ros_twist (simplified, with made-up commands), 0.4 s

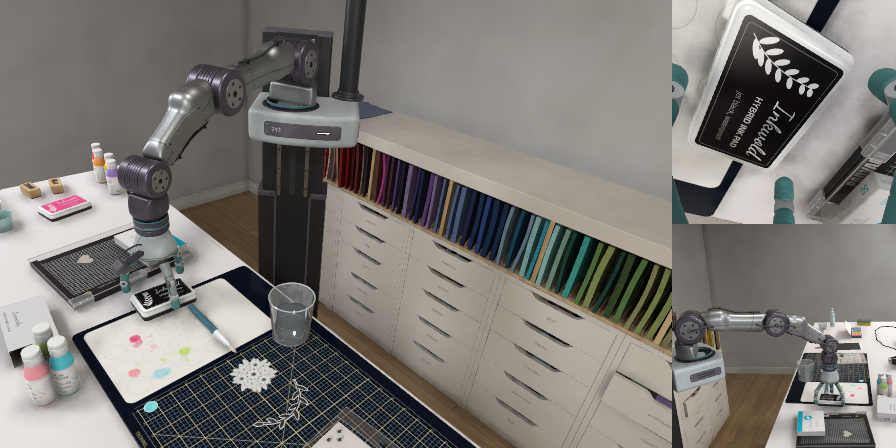R 516 -198 35, -1 0 -100, -74 -67 0, 112, tips 0 -67 123, 52 30 123, -53 30 123. Camera 1231 112 597, -87 2 -49, -2 100 8

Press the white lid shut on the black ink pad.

twist: {linear: {x: 0.035, y: 0.018, z: 0.031}, angular: {x: -0.05, y: -0.09, z: 0.00}}
gripper: {position: 0.109}
thumb: {thumb_x: 0.000, thumb_y: 0.003, thumb_z: 0.000}
index: {index_x: -0.003, index_y: -0.001, index_z: 0.001}
middle: {middle_x: 0.000, middle_y: 0.000, middle_z: 0.000}
